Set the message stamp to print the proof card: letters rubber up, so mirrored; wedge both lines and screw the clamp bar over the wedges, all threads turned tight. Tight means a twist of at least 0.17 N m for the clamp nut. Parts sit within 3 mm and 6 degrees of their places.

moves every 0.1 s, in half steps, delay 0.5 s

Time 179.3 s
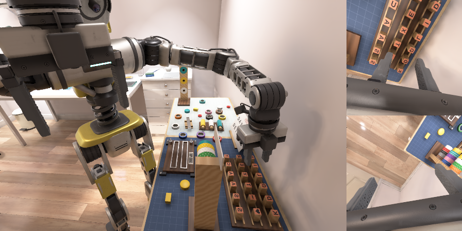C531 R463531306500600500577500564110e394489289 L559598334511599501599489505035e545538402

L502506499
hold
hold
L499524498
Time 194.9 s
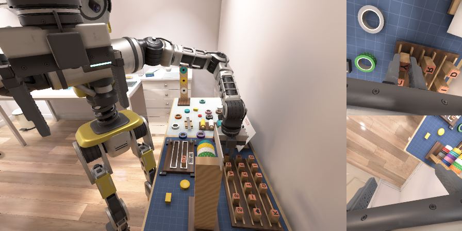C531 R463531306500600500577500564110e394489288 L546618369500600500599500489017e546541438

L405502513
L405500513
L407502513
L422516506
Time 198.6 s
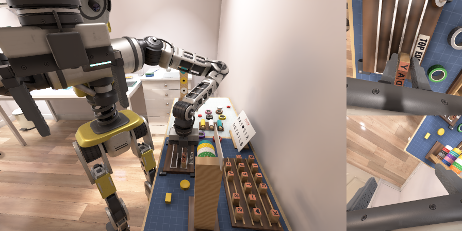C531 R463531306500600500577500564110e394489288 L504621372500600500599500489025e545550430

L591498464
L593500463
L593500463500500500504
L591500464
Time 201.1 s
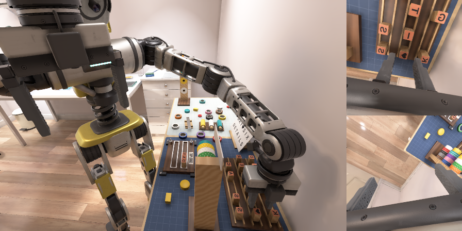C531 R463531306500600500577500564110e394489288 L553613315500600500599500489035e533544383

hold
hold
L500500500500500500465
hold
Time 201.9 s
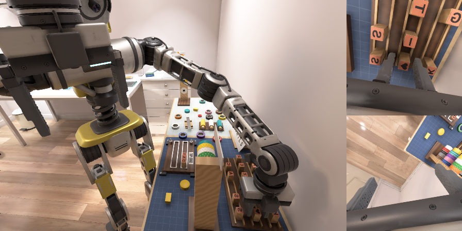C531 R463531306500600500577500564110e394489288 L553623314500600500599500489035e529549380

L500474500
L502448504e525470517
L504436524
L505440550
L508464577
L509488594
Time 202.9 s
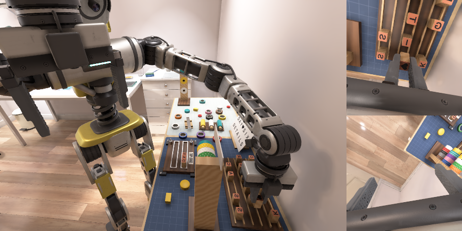C531 R463531306500600500577500564110e394489288 L554610322501600499599499489017e541542395

L437502576
L423500563
L415500555
L411502550
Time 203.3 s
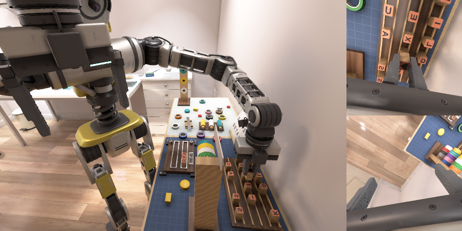C531 R463531306500600500577500564110e394489288 L554609344500600499599499489017e547541418

L410502548
L410500548e495502519
L410500548e497500512
L413502545
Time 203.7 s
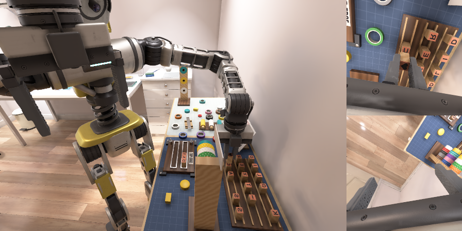C531 R463531306500600500577500564110e394489288 L542609359500600499599500489017e548540430

L425514538
L440526527
L465534511
L488534497
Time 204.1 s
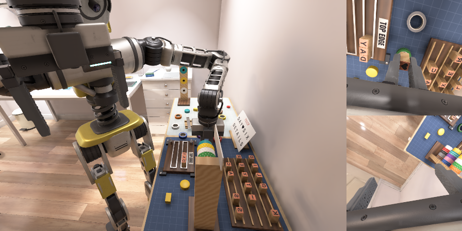C531 R463531306500600500577500564110e394489288 L520609371500600499599499489017e547540437

L499522494
hold
hold
hold
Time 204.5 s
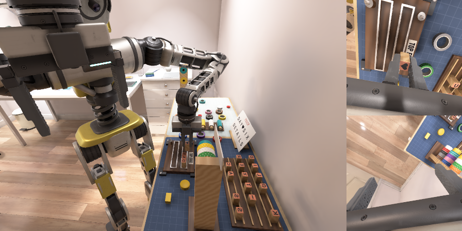C531 R463531306500600500577500564110e394489288 L506612378500600500599500489017e546543437

L501506497
L499512494
L500516496
L501514497
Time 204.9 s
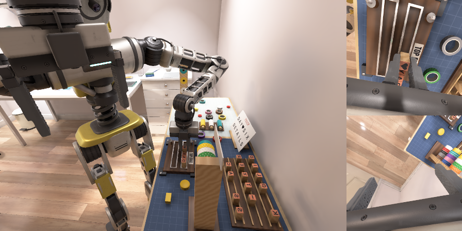C531 R463531306500600500577500564110e394489288 L504617378500600500599500489017e545546435

L499512498
L501510497
L499506498
hold
hold
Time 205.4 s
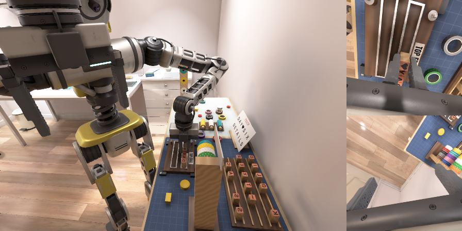C531 R463531306500600500577500564110e394489288 L504619377500600500599500489017e545547434

L500500500
hold
hold
hold
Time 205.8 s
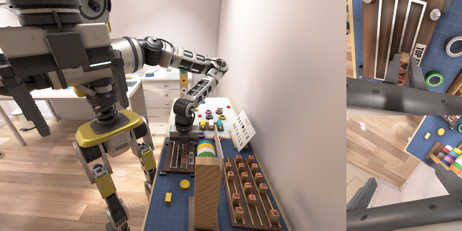C531 R463531306500600500577500564110e394489288 L504621377500600500599500489017e545548434

L500500500500500500510
L500500500500500500508
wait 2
L500490500
L500468500
L512456493502498499500
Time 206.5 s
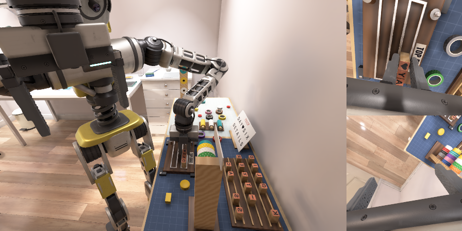C531 R463531306500600500577500564110e394489288 L504621377500600500599500489027e545548434

L542466475502498499503
L571480458500500500504
L583492450
L585498449
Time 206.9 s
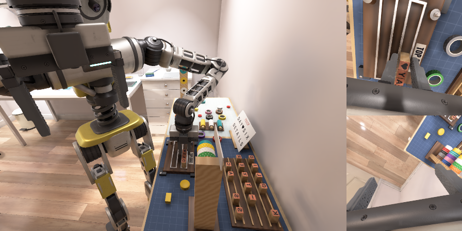C531 R463531306500600500577500564110e394489288 L504620377500600500599500489025e545548434

L587500449
L585500445500500500504
L580500439e504494455
L567500429499502498500
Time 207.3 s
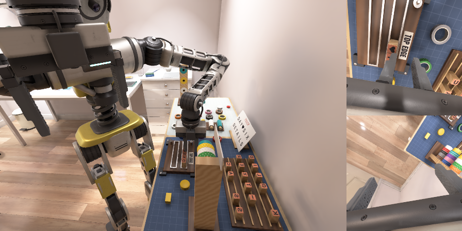C531 R463531306500600500577500564110e394489288 L515613370500600500599500490029e546543433

L548498415
L527500407
L507500403
L495500399
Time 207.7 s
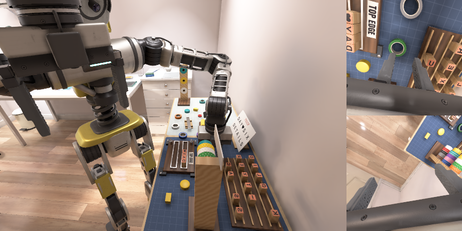C531 R463531306500600500577500564110e394489288 L532613360500600500599501490033e547543429

L490500402
L489500415
L492500438
L496500462
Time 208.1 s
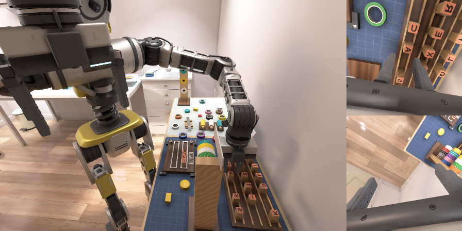C531 R463531306500600500577500564110e394489289 L543613339500600500599500489033e544544407

L499500483
hold
hold
L500526500
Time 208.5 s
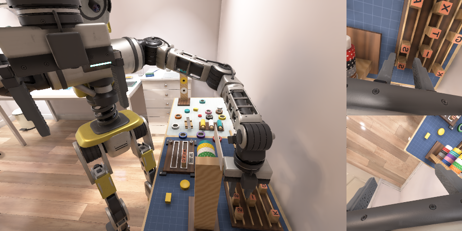C531 R463531306500600500577500564110e394489289 L541613321500600501599500489033e538545392

L500550500
L500550500
L500538500e490510493
L500520500
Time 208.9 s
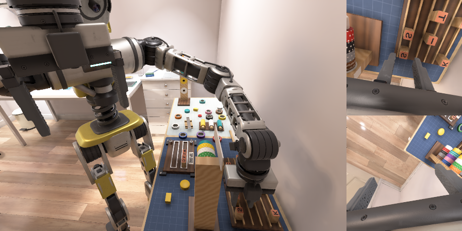C531 R463531306500600500577500564110e394489289 L541613316500600500599500489033e535545387

L501506502
hold
L500500500500500500467
hold
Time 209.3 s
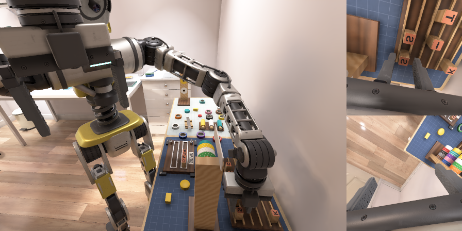C531 R463531306500600500577500564110e394489288 L541622316500600500599500489033e533549385

hold
hold
hold
hold
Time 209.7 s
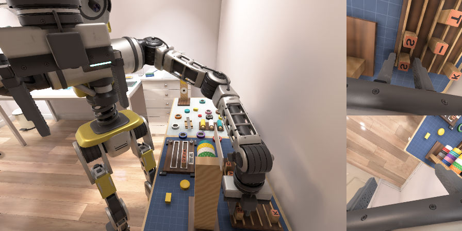C531 R463531306500600500577500564110e394489288 L541623316500600500599500489033e533549385

L500474500
L500446504
L503436527
L506442554
L509464581
L509490599501498502500
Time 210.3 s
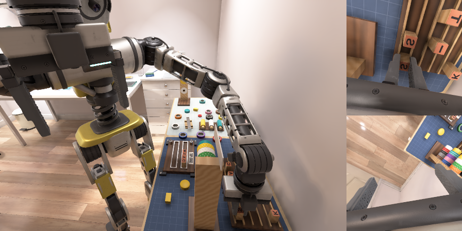C531 R463531306500600500577500564110e394489288 L541623316500600500599500489017e533549385

L505502605
L498502606e524486599
L482502602
L463500595
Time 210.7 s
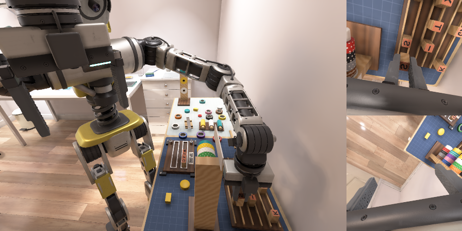C531 R463531306500600500577500564110e394489288 L542611322501600500599499489017e539544393

L443502584
L428502575
L420502570
L418500567
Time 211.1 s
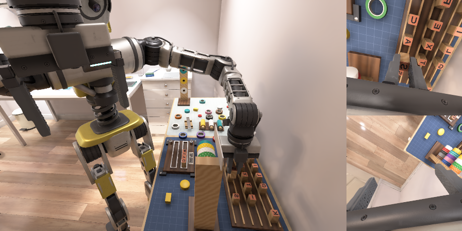C531 R463531306500600500577500564110e394489288 L542609347501600500599499490017e547541421

L417500565
L418504562
L428514554e495504513
L443524540e496510506
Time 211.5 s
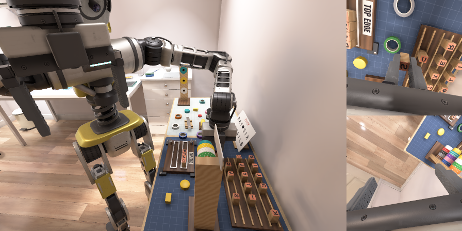C531 R463531306500600500577500564110e394489288 L529609365500600500599500490017e547540435

L469532518
L489534500
L498522495
hold
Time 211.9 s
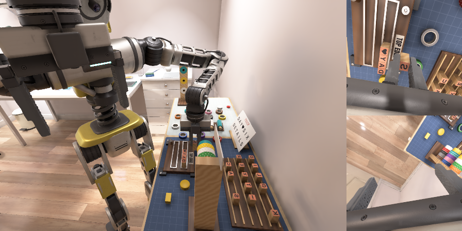C531 R463531306500600500577500564110e394489288 L513610378500600500599500490017e546541441

hold
L502500499
hold
L501506497
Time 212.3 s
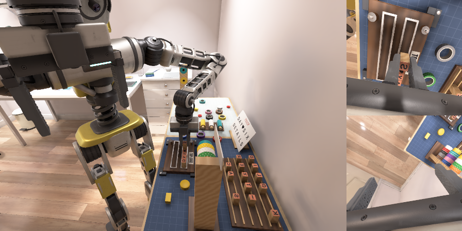C531 R463531306500600500577500564110e394489288 L505617383500600500599500490017e545545440

L499512494
L498516496
L499516498
L499512498
L498508496
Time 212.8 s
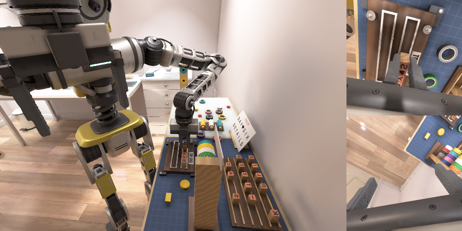C531 R463531306500600500577500564110e394489288 L505617383500600500599500490017e545545440

L499504498
L500502500
hold
hold
